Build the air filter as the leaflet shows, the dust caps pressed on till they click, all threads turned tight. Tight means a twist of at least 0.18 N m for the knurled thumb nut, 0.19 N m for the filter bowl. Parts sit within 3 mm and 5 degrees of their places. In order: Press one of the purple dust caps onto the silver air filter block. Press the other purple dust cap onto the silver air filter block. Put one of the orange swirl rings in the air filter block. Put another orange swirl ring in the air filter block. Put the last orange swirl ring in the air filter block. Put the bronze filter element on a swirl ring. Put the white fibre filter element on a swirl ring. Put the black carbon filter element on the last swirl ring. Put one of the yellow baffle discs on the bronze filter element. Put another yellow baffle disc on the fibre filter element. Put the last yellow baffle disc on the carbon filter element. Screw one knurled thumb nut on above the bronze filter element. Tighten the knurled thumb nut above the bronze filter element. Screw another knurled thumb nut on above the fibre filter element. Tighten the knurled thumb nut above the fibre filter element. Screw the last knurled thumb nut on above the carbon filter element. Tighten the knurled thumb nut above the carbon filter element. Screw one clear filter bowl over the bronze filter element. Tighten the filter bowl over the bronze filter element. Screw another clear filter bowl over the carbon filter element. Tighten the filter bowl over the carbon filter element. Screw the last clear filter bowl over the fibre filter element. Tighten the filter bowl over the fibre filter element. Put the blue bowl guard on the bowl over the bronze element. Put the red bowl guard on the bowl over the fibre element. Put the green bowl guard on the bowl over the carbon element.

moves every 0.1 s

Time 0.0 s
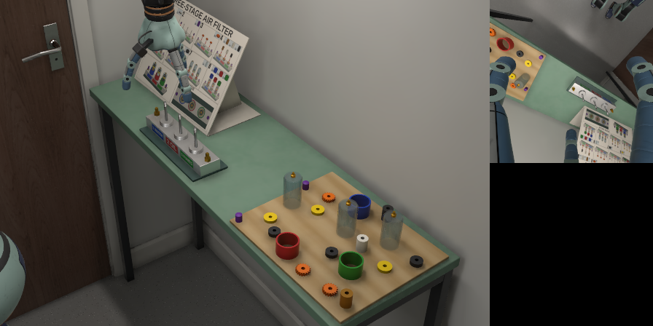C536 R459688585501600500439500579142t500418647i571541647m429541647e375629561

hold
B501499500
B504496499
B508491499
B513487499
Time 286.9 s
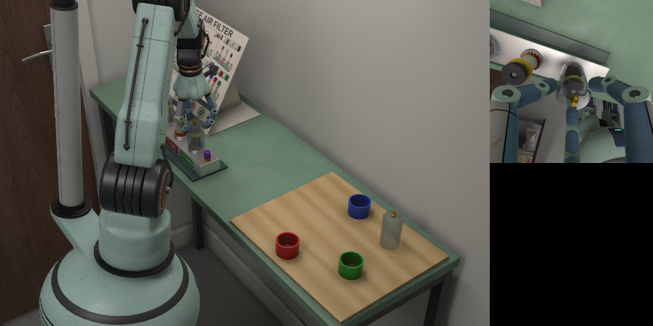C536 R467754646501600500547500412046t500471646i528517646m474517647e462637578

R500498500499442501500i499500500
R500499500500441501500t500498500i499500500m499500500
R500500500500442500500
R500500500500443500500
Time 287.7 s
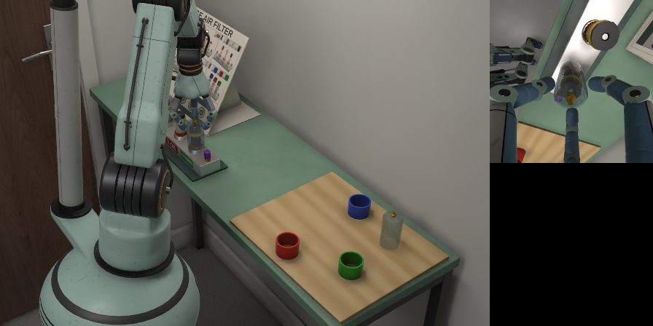C536 R467753646500600500579500562049t500468646i528517646m472517647e462637578

R500500500500442500500
R500500500499442501500t500499501
R500500500499443501500
R500500500500443500500i501500500
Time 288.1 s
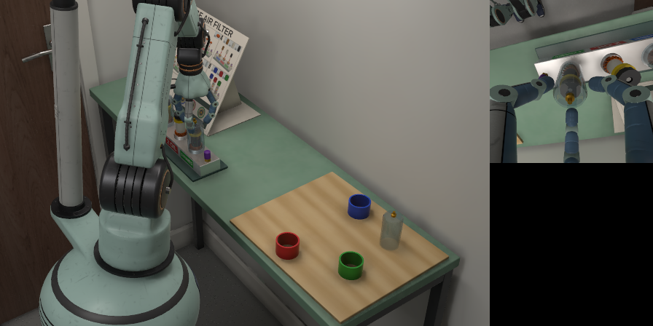C536 R467753646500600500504500600050t500467647i528517646m472517647e462637578

R500500500500442500500
R500500500500443501500
R500500500500441501500
R500500500500442500500
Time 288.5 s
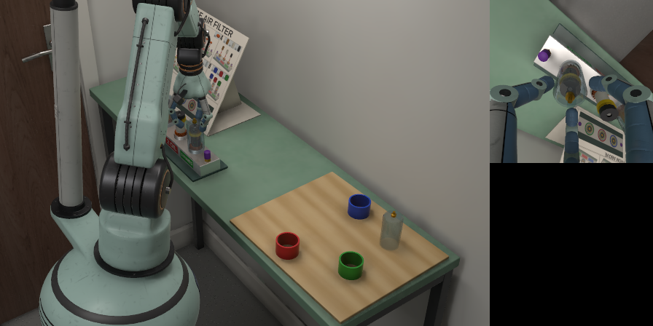C536 R467753646500600500426500567051t500467647i529517646m471517647e462637578

R500500500500442500500
R500500500500443500500
R500500500500442500500
R500500500499443501500
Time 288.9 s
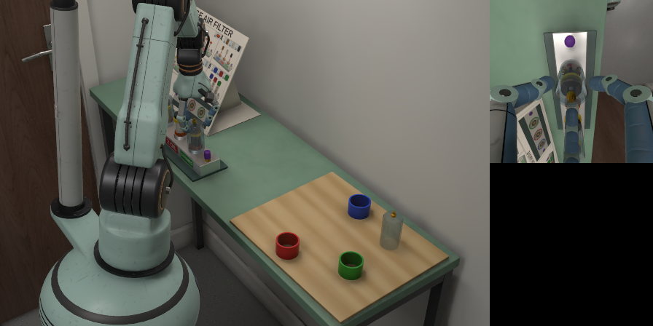C536 R467753646501600500401501486051t500467647i529517646m471517647e462637578

R500500500499443501500
R500500500500443500500
R500502500500441500500
R500503500500445501500
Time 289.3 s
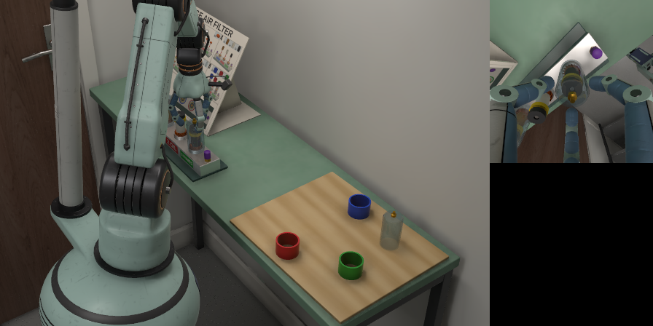C536 R467753646501600500447500415051t500467647i529517646m471517647e462637578

R500503500500466501500
R500501500500488500500
hold
R500500500
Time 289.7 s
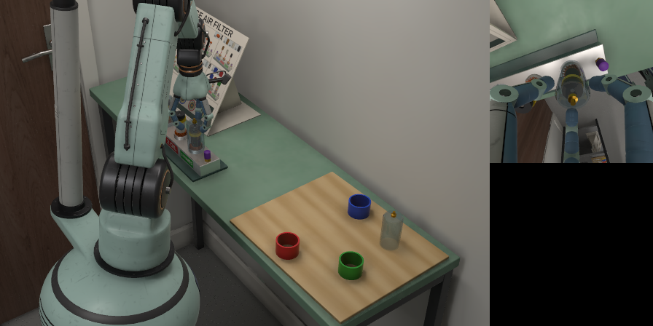C536 R467754646501600500475500403051t500467647i529517646m471517647e462637578

Rt500506500i496497500m504497500
hold
Rt500506500m504497500
Rt500501500i501500500m504497500
Rt500503499i497498499m503498499
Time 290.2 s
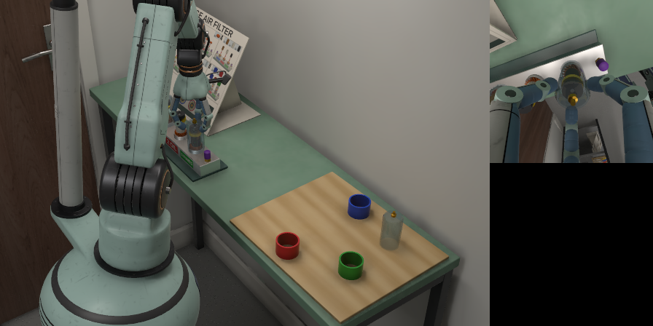C536 R467754646501600500474500403043t500471647i527516647m475515647e462637578

Rt500508497i490494497m509495497
Rt500514495i484491494m514491494
Rt500515494i482490492m516490492
R500500500500504500500i483490493
R500500500500523500500t500510497i489493496m511494496
R500500500501544500500t500511496i487493495m512493495
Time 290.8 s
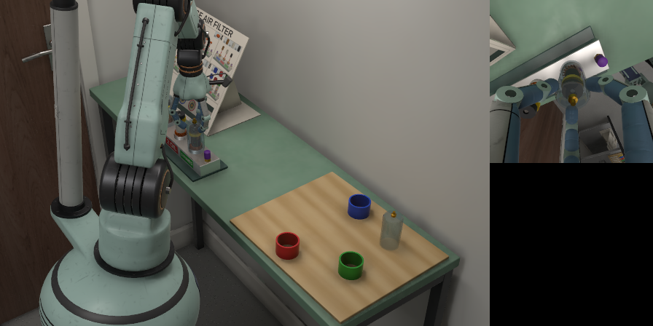C536 R467754646500600500453500412040t500473647i526514646m477514646e462637579

R500500500500554499500t500512496i484492494m514491494
R500500500500556499500t500514495i482491493m515490493
R500500500500555500500
R499500500500556500500i482492493
